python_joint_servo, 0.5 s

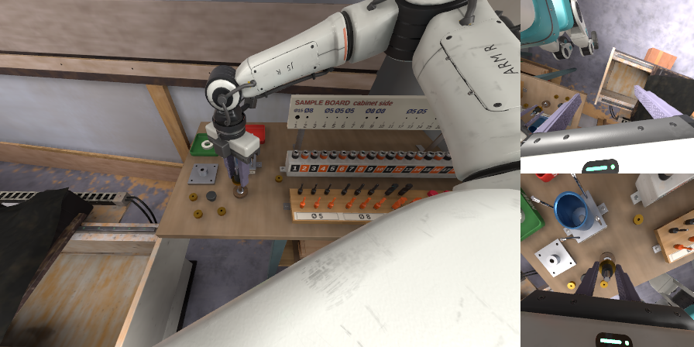R joints 113 27 -120 100 -73 69 130, 454 -119 89, 0 0 -100, -91 -42 0, 39. L joints -8 125 41 112 -46 101 -138, 318 305 344, 0 0 -100, 0 100 0, 128. Torso joints 345. Base. Head -26 50. Camera 139 -34 490, 57 -29 -77, -45 -90 0
right.servo_j([1.967, 0.471, -2.087, 1.753, -1.267, 1.199, 2.267])
right.gripper.move(0.039)
left.servo_j([-0.132, 2.178, 0.708, 1.955, -0.799, 1.757, -2.415])
left.gripper.move(0.128)
torso.move(0.345)
base.move(0.000, 0.000, 0.000)
head.move(-0.462, 0.874)

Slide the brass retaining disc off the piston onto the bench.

right.servo_j([2.094, 0.492, -2.028, 1.733, -1.141, 1.329, 2.214])
right.gripper.move(0.029)
left.servo_j([-0.132, 2.180, 0.709, 1.952, -0.797, 1.759, -2.416])
torso.move(0.344)
